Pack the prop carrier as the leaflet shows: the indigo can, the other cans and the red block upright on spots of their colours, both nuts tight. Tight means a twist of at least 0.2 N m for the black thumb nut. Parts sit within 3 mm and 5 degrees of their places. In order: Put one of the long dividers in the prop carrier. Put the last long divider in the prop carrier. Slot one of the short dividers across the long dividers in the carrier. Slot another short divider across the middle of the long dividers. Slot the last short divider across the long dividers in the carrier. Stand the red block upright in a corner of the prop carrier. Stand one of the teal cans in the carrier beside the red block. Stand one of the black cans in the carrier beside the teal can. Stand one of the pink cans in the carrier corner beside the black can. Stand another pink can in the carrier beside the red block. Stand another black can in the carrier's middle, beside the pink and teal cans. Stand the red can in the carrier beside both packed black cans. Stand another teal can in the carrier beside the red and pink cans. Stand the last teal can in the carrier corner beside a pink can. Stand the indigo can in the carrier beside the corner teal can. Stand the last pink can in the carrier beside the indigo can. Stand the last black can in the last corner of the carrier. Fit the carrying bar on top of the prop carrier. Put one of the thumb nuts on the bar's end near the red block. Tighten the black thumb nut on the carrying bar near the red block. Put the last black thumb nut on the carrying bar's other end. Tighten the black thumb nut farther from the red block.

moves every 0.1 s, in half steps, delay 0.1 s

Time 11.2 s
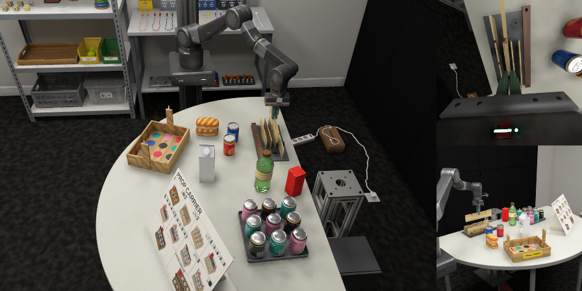C541 R559756601500600500400500500003e518658675

R374494483500508500500
R373500481500508500500
R373500481498508501500
R374498483498510501500
R374498483498510501500
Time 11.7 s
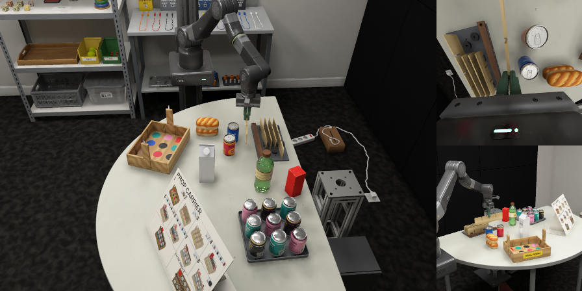C541 R528756596500600499400500507003e501648672

R375500481498508501500
R375500481500508500500
R373500481500510500500
R374500483499510503500
R376500482499508503500
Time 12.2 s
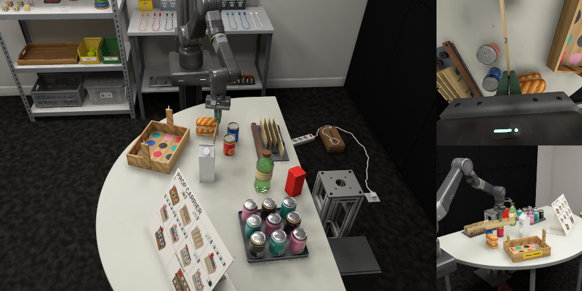C541 R494756591500600498401501516003e484645668

R375498481498508501500
R373500481498508501500
R376500482498508501500
R378502482498510501500
R382506482499508503500
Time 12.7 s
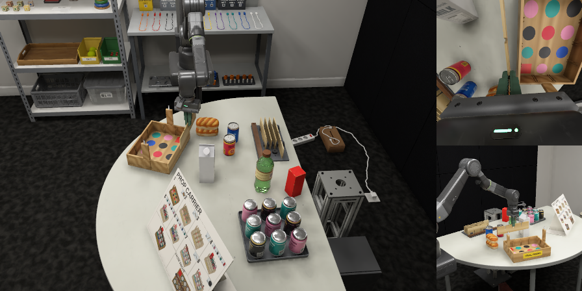C541 R460757585500600497403501523003e467646663

R401518486501506502500
R426528491500506500500
R458530497
R483526500
R498514501
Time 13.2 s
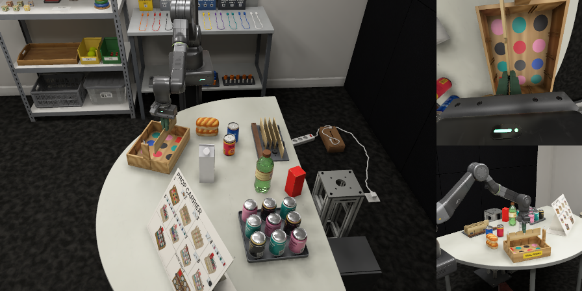C541 R440763582500600497404500528003e458652658

hold
hold
R501498502
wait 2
R503498503
R503500503
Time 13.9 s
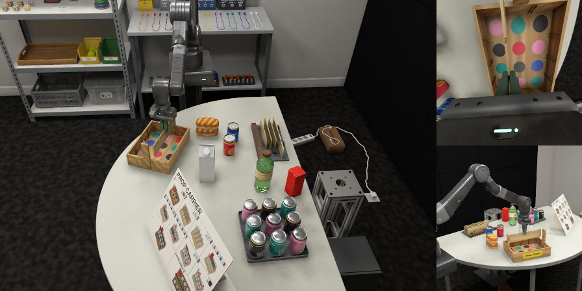C541 R440764582499600497404500528003e458653658

hold
hold
hold
R498510501
R496520500498502501500
R497522499
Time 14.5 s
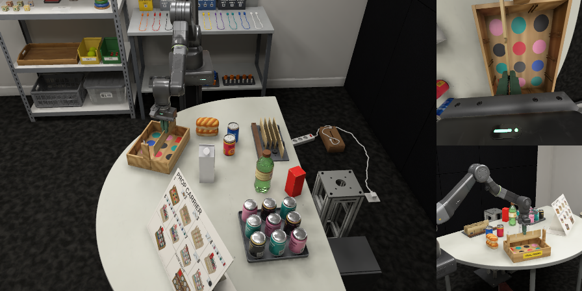C541 R439767582499600497404500529003e458654657

R501516502
R501508504
R501502504
R501500504
R501500504
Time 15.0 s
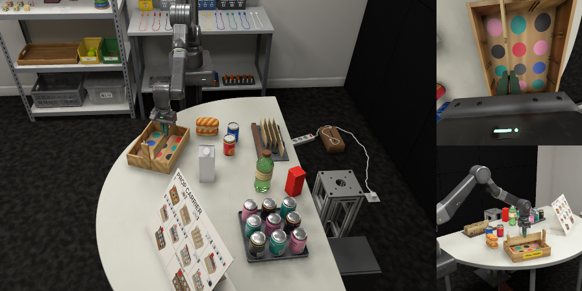C541 R439770582499600496404500529003e458655656

R501502504504500499500
R501504502506500498500
R500508500506500500500
R500512500506500500500
R500514500
